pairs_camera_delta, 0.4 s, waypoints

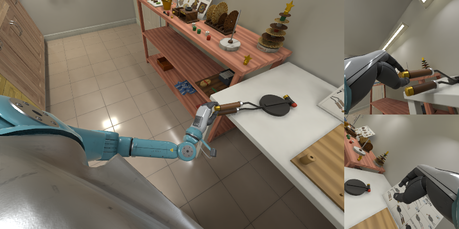R 524 -22 308, 21 17 96, 37 -93 8, 12, tips 15 28 124, 15 67 126, 6 44 74. L 182 -25 593, 69 -33 64, 10 92 37, 8, tips 16 -30 124, 16 -62 125, 7 -43 66. Base. Head 38 52. Camera 521, 0 -61 -79

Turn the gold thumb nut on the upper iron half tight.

R: position x=+0 y=+0 z=+0 grip=+1 thumb thumb_x=+0 thumb_y=+0 thumb_z=+1 index index_x=+1 index_y=+0 index_z=+0 middle middle_x=+0 middle_y=+0 middle_z=+0 | L: position x=+0 y=+1 z=-2 rotation rx=+10.9 ry=-1.2 rz=+1.8 grip=-8 thumb thumb_x=+0 thumb_y=-12 thumb_z=-4 index index_x=+2 index_y=+12 index_z=-4 middle middle_x=+0 middle_y=-1 middle_z=-3 | base forward=+0 left=+0 turn_left=+0.0 | head pan=+0.1 tilt=+0.0
